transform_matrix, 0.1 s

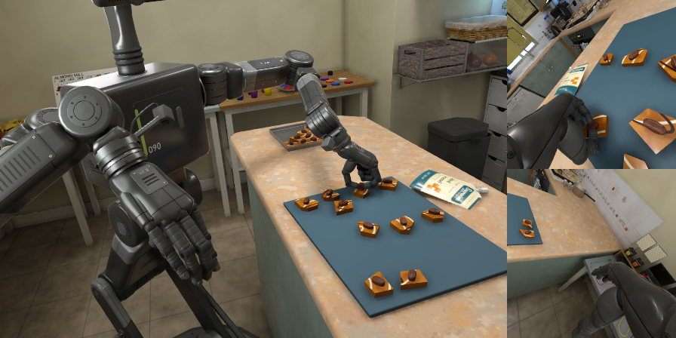R 401 -267 1132, 0 0 -100, 100 0 0, 96, tips 15 -12 123, 21 106 124, 4 106 125, -13 107 122, -28 104 102. L 407 360 931, 0 0 -100, -91 -42 0, 3, tips 17 -32 107, 18 -57 109, 7 -43 74, -10 -40 66, -22 -39 60. Base. Camera 781 -538 1458, -58 69 -42, 79 60 -10
right matrix: 0.001 1.000 -0.001 0.401 1.000 -0.001 0.001 -0.267 0.001 -0.001 -1.000 1.132; gripper: 0.096; thumb: 0.015 -0.012 0.123; index: 0.021 0.106 0.124; middle: 0.004 0.106 0.125; ring: -0.013 0.107 0.122; little: -0.028 0.104 0.102
left matrix: 0.418 -0.908 -0.001 0.407 -0.908 -0.418 0.000 0.360 -0.001 0.001 -1.000 0.931; gripper: 0.003; thumb: 0.017 -0.032 0.107; index: 0.018 -0.057 0.109; middle: 0.007 -0.043 0.074; ring: -0.010 -0.040 0.066; little: -0.022 -0.039 0.060
base: 0.000 0.000 0.000

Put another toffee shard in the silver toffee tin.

right matrix: 0.001 1.000 -0.002 0.401 1.000 -0.001 0.001 -0.267 0.001 -0.002 -1.000 1.132
left matrix: 0.419 -0.908 -0.002 0.407 -0.908 -0.419 0.001 0.360 -0.001 0.001 -1.000 0.933; gripper: 0.000; thumb: 0.018 -0.035 0.104; index: 0.019 -0.054 0.106; middle: 0.007 -0.043 0.072; ring: -0.010 -0.040 0.064; little: -0.021 -0.040 0.058
